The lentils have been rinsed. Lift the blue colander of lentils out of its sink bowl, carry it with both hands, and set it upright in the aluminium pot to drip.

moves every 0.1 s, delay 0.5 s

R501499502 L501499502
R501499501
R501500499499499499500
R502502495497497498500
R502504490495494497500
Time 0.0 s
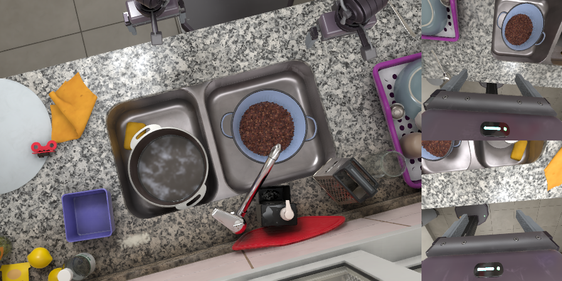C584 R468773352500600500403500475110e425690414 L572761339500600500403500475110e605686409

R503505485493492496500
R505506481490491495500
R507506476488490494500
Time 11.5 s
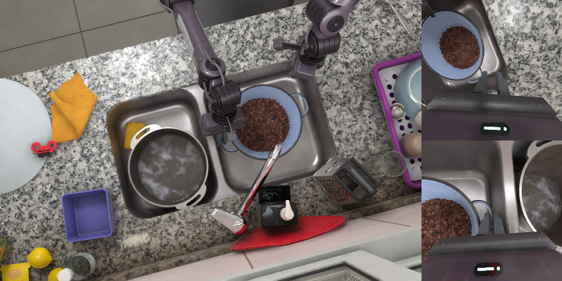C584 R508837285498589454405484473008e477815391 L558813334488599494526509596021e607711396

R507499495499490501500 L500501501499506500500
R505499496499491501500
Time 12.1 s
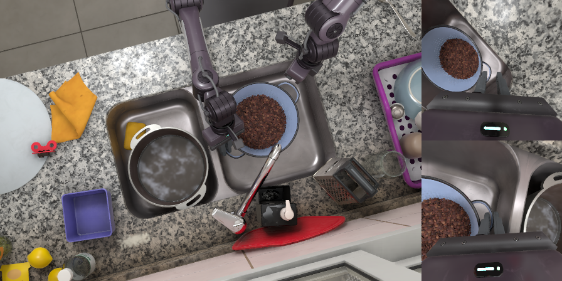C584 R512837278510588454417482447008e483812387 L557817333486599497556511582021e608715394

hold
hold
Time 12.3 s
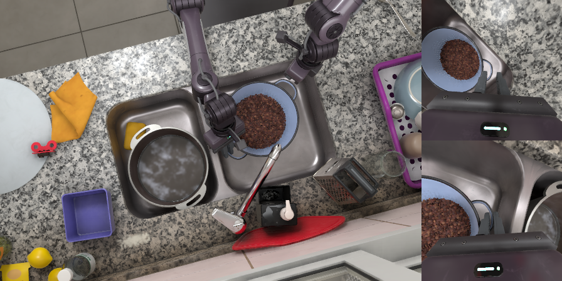C584 R514837277513588454421481441008e484812386 L557817333486599496558511580021e608715394

L501507500499501500500
L502515499
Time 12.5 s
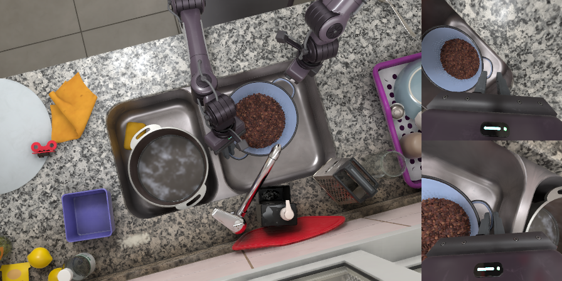C584 R514837276514588454424480438008e484811385 L557817333486599496558511580021e608715394

L501522498498501499500
L500526497497502499500e501524489
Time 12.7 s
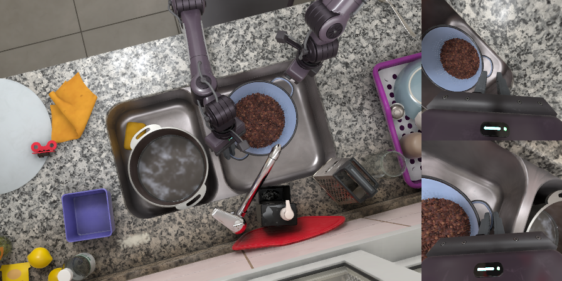C584 R515837276515588454425480437008e485811385 L557817333486599496558511581021e608715394

L500526498
L500523498
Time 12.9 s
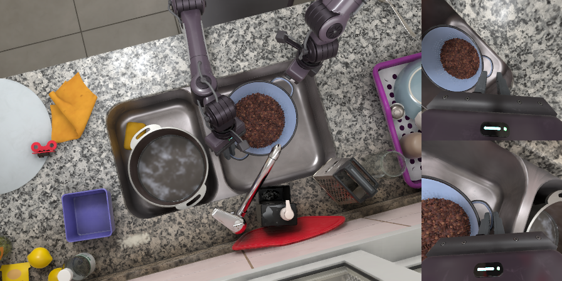C584 R515837276515588454425480437008e485811385 L557817333486599496558512580021e608715394

L499518499
L499514500
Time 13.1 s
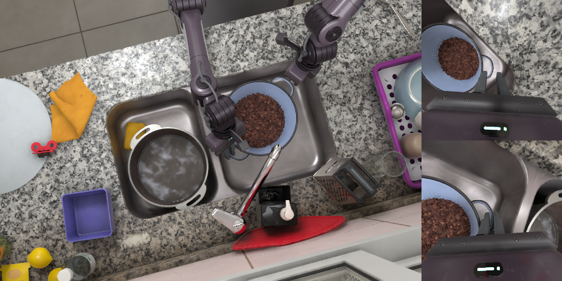C584 R515837276515588454425480437008e485811385 L558822332486599495559512580021e608717393

L499510500e501515496
L500506501e501514496
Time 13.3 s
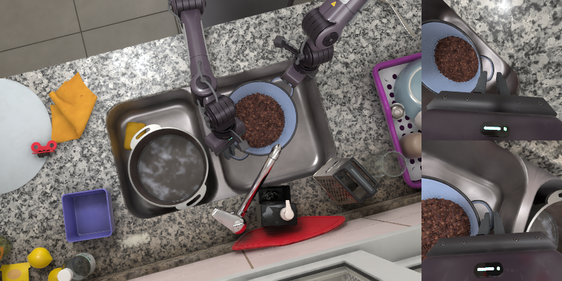C584 R515837276515588454425480437008e485811385 L557828332487599494560513579021e608721391

L501502501
L500500501
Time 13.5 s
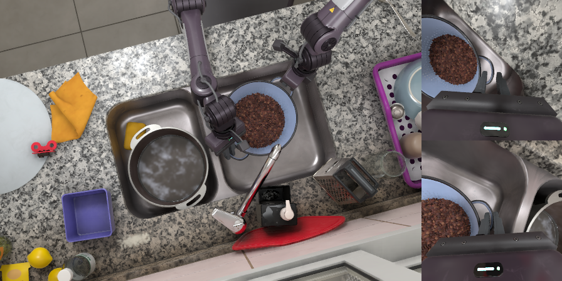C584 R515837276515588454425480437008e484811385 L557833331486599494561513579021e608725389

hold
L500499502500500500480
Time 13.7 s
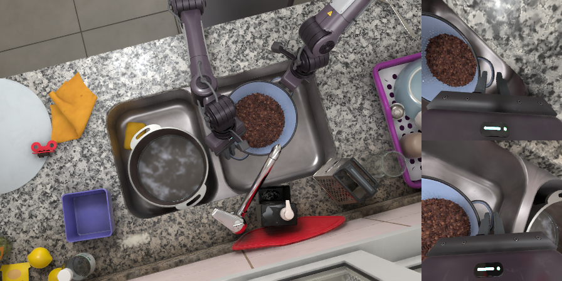C584 R515837276515588454425480437008e484811385 L557836331487599494561513578021e607728388

hold
hold
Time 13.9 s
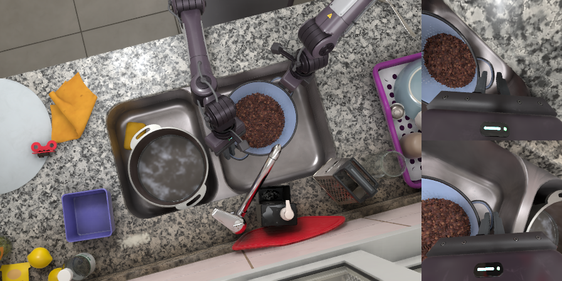C584 R515837276515588454425480437008e484811385 L557837330487599494560513579021e608731387

hold
hold
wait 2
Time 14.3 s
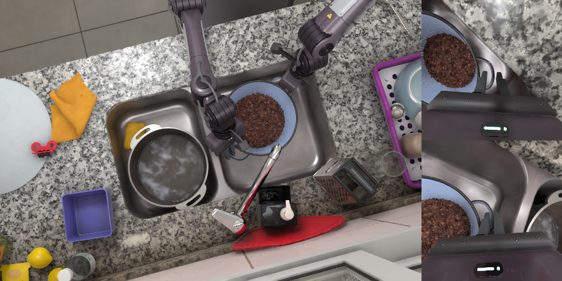C584 R515837276515588454425480437008e484811385 L557837330487599494560513579021e608731387

hold
R500495502 L500496500
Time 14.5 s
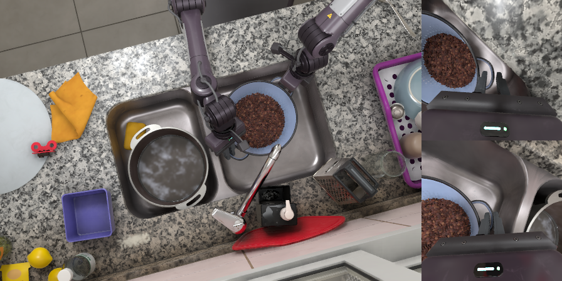C584 R515837276515588454425480437008e484811385 L557837331487599494560513579014e608731387

R500491502 L500492500
R499485501 L499486500499498501500
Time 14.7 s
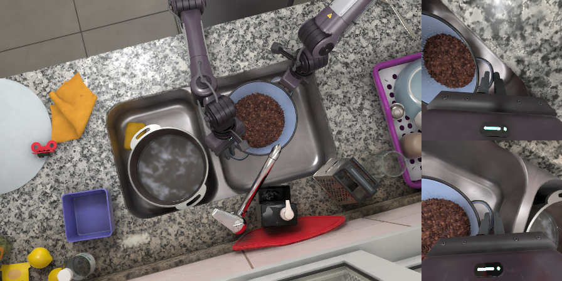C584 R515837276515588454425480437008e484811385 L557837331487599494561513578010e608731387

R499481502499499500500 L498481501498498501500
R498479502 L497479501498498501500
R497479502499499501500 L496480501497498502500
R497482501498499501500 L496483500497498502500
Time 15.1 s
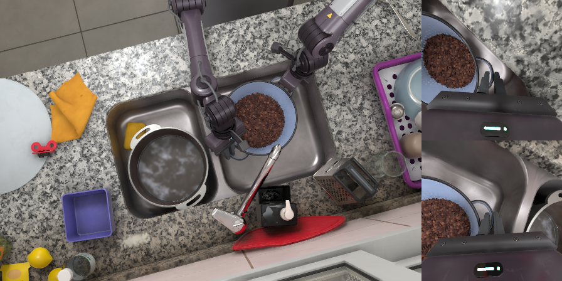C584 R515837276515588455425480437008e484811385 L557837331487599494561513578010e608731387

R498487501498499501500 L497486500498498502500
R498492502
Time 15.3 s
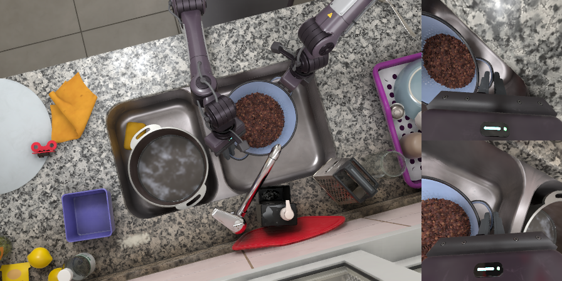C584 R514835276515588455425480436008e485810385 L557835331486599494561513578010e609729388

L500495500
R500498502500499500500
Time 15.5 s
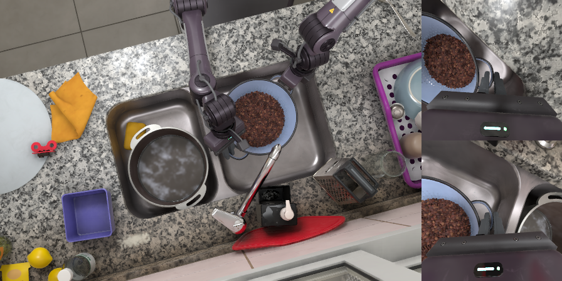C584 R514831276515588455426479436008e486810384 L556831331486599493561515578010e609727389

hold
R501497502 L501496500499498500500
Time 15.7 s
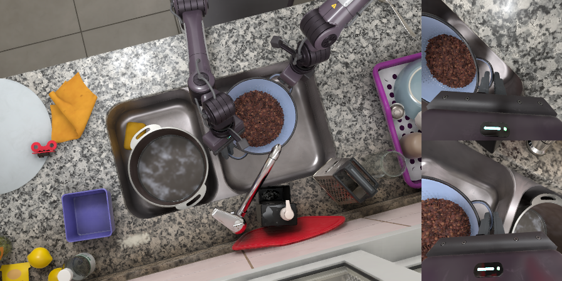C584 R513827276514588454426478436008e486809383 L555828331484598491560517578010e611726390

R499492502499499501500 L499491501497498501500
R497485502498498502500 L496484501495497502500
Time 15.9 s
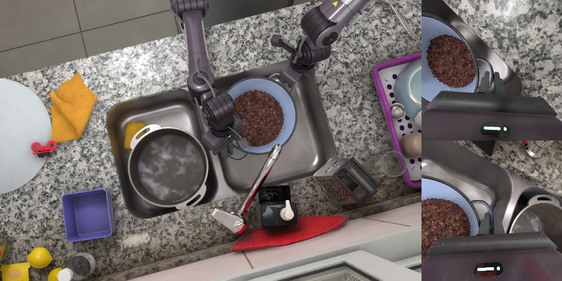C584 R513826275514587453426478436008e486809383 L554826331483598490560518578010e611725390

R494479502498498502500 L492479501494497503500
R490476501498498502500 L488475501494497504500
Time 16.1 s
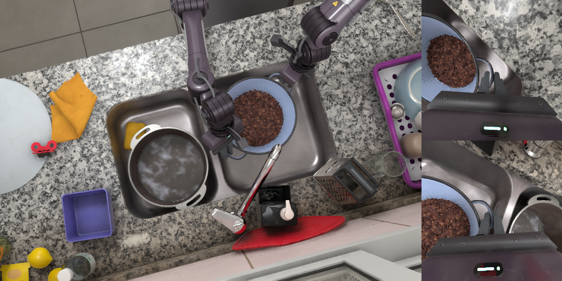C584 R512826275514587454426478436008e486809383 L554826331483598490560518578010e611725390

R486471499497497503500 L482470500492496506500
R482467497496497504500 L477466498490496507500e506489508
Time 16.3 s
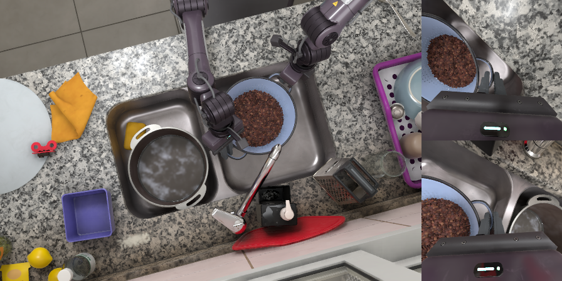C584 R512826275514587454426478436008e487809383 L554826331483598490560518578010e611725390

R478465495496497503500 L473464496488496508500
R475464493497497503500 L469463494487496509500
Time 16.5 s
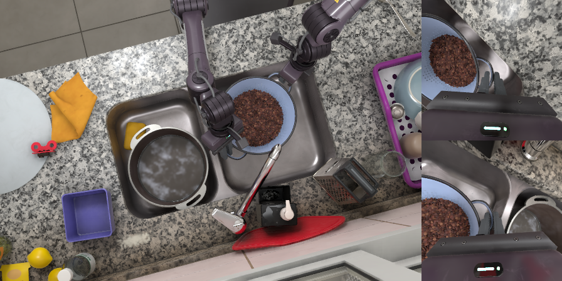C584 R512823275513587453427476436008e486808383 L553823331482597487558522578010e613724391

R471467490498498503500 L467466490488497509500
R468472487498498502500 L465469486488497508500
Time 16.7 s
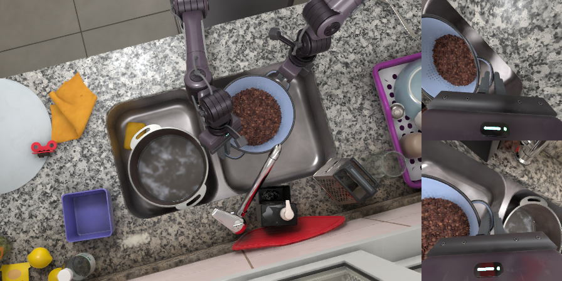C584 R510818275512587452428474435008e487808381 L550818331479596482557526578010e615722393

R465479483 L462477482489498508500e483501492
R464486481 L462484480490499507500e478504489
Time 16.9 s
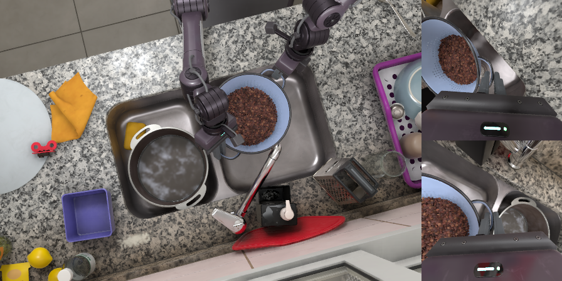C584 R506812274511586450430471435008e487806379 L545812331475594475554535577010e616720395

R463492480 L463491477491500506500e474510486
R464497479 L464496476492500505500e472513486
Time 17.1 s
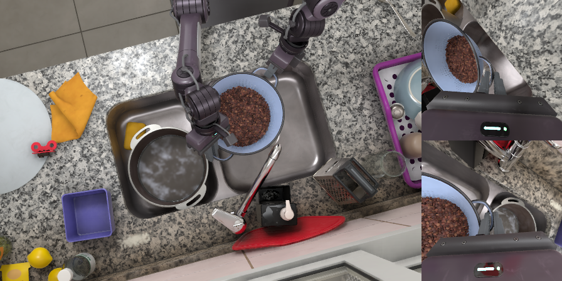C584 R500804272510585448432468434008e487803376 L538804329470589466550545574010e617718396

R465502478500500499500 L466501475493500505500e471516486
R467506478501501499500 L467505474494501504500e469519486
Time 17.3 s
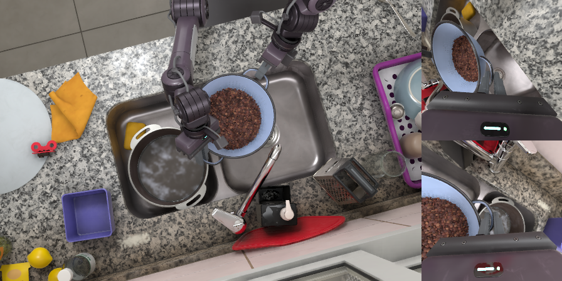C584 R493798269509585448433466433008e486799372 L531798326466584458546554571009e615718395

R468510478 L469510475495501504500e468522487
R471515479 L470513477495500504500
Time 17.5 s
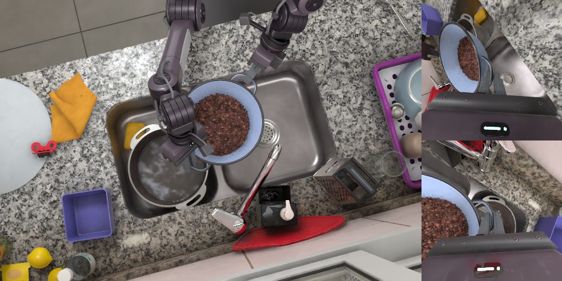C584 R485796264510585447434466433008e483795369 L522795321462579452542561567009e610718393

R475517483 L474516481496500502500
R479518487499500501500 L479517485497500501500
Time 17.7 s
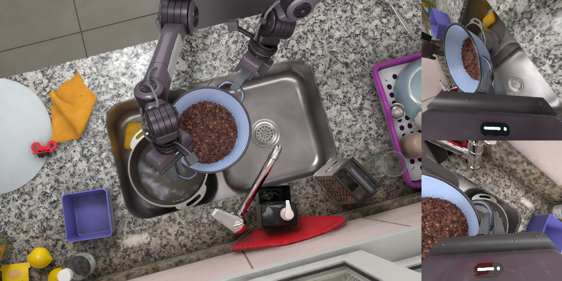C584 R477795258510584447434466433008e478791365 L514795316459575448540566563009e604720390

R484517492498499502500 L484517490498499501500
R489516495498499502500 L487515494
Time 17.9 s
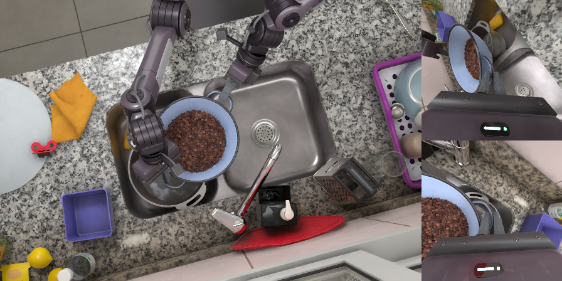C584 R469797253510585448433467434008e473785363 L507796310457572445539570560009e598724387

R493513497 L492512496
R496510500499499501500 L495509498
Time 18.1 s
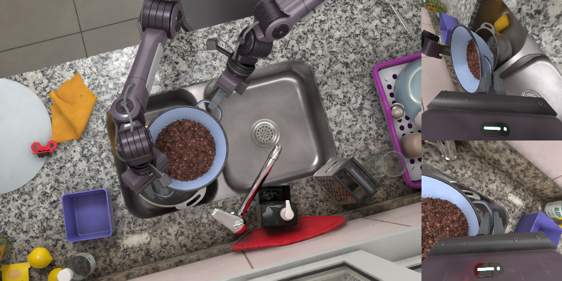C584 R462801247510585448433467434008e468780360 L500800304455569443537572558009e591729385

R498504502 L498504500
L500500502
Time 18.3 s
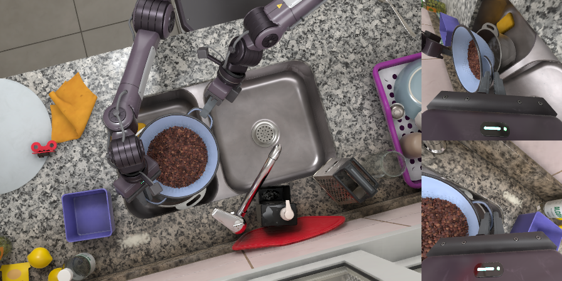C584 R457805243510585448433467434008e465776359 L495804300455568442537574557009e585733384

hold
hold
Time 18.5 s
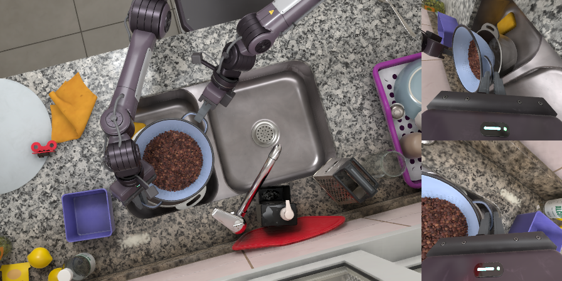C584 R454809241509584446434465434008e463774359 L492808298455567441536574557009e581737383

hold
hold
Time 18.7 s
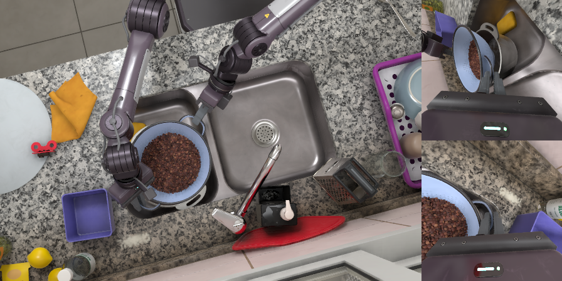C584 R453812240509584446434464434008e462772359 L490811297455567441536574557009e579739383

hold
L502498502
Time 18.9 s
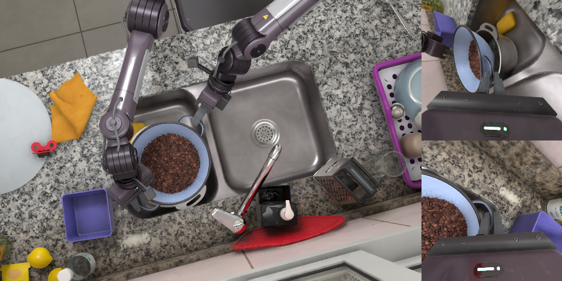C584 R453812239509584446434464434008e462772359 L490811297455567441536574557009e579740383

hold
hold
R500500504499500501500 L500503502e496511499
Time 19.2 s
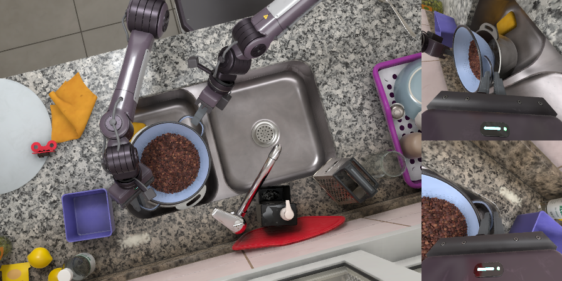C584 R453813239508584446434464434008e462772359 L490811297455567441536574557009e579740383

R499504504498500501500 L498508502e495516499
R498508503498500501500 L496511501e491518499
R498510502498499501500 L496512500e490518500
R499513503 L497513501e491519500
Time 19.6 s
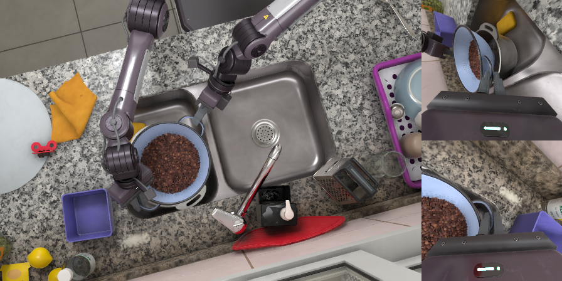C584 R453813239508584446434464434008e462772359 L490811297455567441536574557009e579740383

R500513503e501495498 L498513501e491521501
R500510503499500501500e501491497 L499511500499500500500
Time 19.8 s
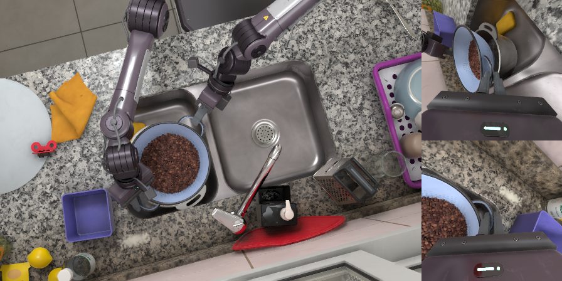C584 R452814240508583445434463434008e462773359 L490813297455567441536574557009e579741383

R501509504e501491498 L500510502
R501506505 L500507502
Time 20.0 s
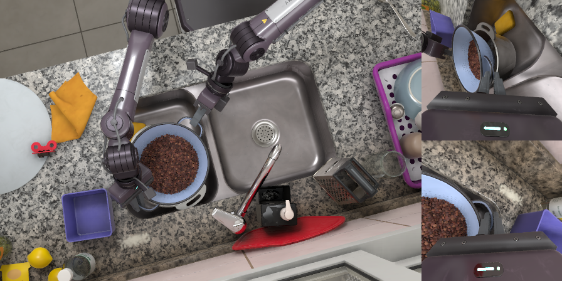C584 R452816239507583444435462435008e462774359 L489816297455567441536574557009e578744382

R502504505 L500506502
R502502505 L500504502
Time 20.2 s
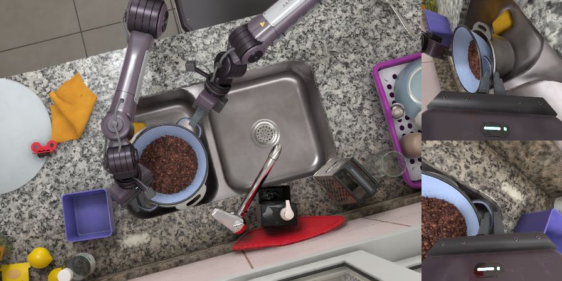C584 R451820239507583444435461435008e461774359 L488819296455567441536574557009e577748382

L501502502500500500500
R502498506
